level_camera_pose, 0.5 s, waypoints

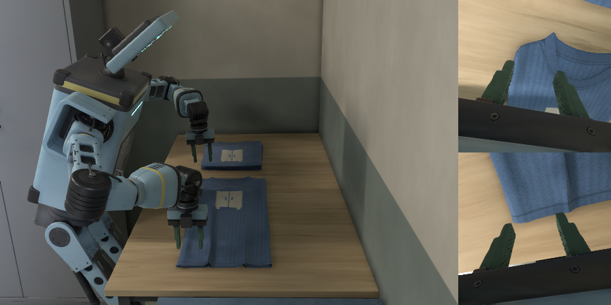R -139 758 1294, -1 100 0, 100 1 -6, 55. L -130 731 1933, 6 100 -1, 100 -6 -5, 52. Base. Camera 831, -1 34 94, 100 3 0
R465689573499600500600501494055 L467683733506600499600494495052 B500500500

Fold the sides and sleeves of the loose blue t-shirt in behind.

R465685574499600500600501494055 L468683733506600499600494494052
